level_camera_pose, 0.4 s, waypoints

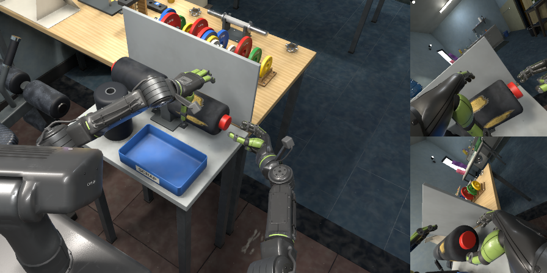R 131 898 829, -83 -1 56, 52 35 78, 71, tips 15 4 125, 24 90 126, 6 90 125, -10 40 66, -22 39 60. L 6 832 887, 20 94 29, -53 35 -77, 96, tips 15 29 113, 21 -123 113, 4 -123 115, -13 -123 111, -28 -117 92. Base. Camera 1011, 2 75 67, 100 -3 0
R533725457417499556552535578071t500500500i500500500m500500500r500500500l500500500 L501708472520594529447535423096t500500500i500500500m500500500r500500500l500500500 B500500500

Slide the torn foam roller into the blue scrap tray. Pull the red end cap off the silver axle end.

R530724459417499556553535578062t500505500i500496500m500495500r500500501 L502711473519594529447535423096t500495503i500504504m500505504r500504504l500503503
